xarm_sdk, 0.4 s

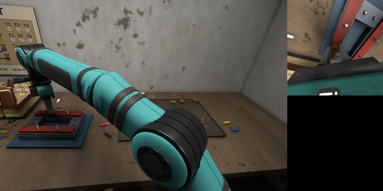R 538 837 78, 0 0 -100, -69 -72 0, 27. Camera 53 405 465, 87 6 -48, 11 -99 7
arm.set_servo_cartesian([538.2, 837.2, 78.1, 179.8, -0.2, -43.8])
arm.set_gripper_position(209)

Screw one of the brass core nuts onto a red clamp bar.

arm.set_servo_cartesian([537.0, 837.7, 76.3, 180.0, 0.2, -105.7])
arm.set_gripper_position(0)
